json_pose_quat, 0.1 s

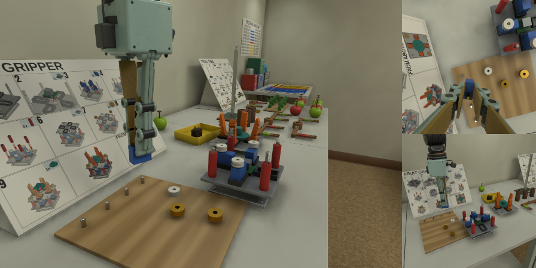R 890 -317 118, 1 0 -100, -69 73 -1, 18. Base. Camera 758 120 278, 3 -95 -31, -100 -3 2
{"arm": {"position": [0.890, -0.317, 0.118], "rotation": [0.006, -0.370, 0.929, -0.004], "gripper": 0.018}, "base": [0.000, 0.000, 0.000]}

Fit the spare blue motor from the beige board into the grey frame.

{"arm": {"position": [0.848, -0.319, 0.149], "rotation": [0.000, -0.524, 0.851, 0.001], "gripper": 0.000}}
